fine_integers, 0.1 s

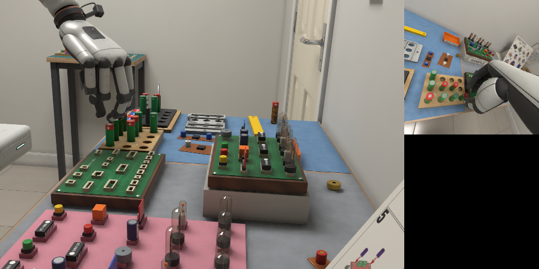R 493 -73 99, 0 1 -100, 87 -50 0, 24, tips 21 44 177, 34 89 178, 9 89 178, -14 57 94, -30 56 84. Base. Camera 769 -942 338, -8 95 -31, 100 9 4
49290,-7294,9934,-27119,-15741,-55,2382,2146,4397,17680,3364,8876,17764,873,8943,17800,-1408,5672,9365,-3031,5583,8419,0,0,0

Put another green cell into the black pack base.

49340,-7379,9721,-27215,-15749,-43,2390,2155,4392,17682,3363,8881,17762,872,8948,17797,-1424,5629,9303,-3016,5614,8382,23,-25,1
